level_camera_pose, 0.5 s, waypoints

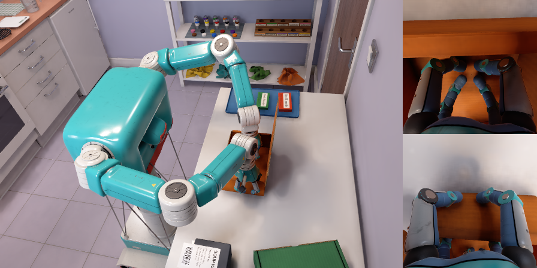R 69 944 650, 7 100 -5, -51 7 86, 33, tips 0 -23 120, 21 0 120, 0 23 120, -22 0 120. L 95 962 815, 4 100 0, 87 -3 49, 20, tips 0 17 120, 16 0 119, 0 -16 119, -17 0 120. Base. Camera 973, -8 71 70, 99 11 0
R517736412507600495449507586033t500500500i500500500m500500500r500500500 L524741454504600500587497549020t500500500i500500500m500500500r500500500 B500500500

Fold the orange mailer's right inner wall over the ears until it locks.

R518737410507600497449506586011t500505498i490500495m500485494r515500494 L524744454503600501587497549035t500507504i507500504m500492504r494500504
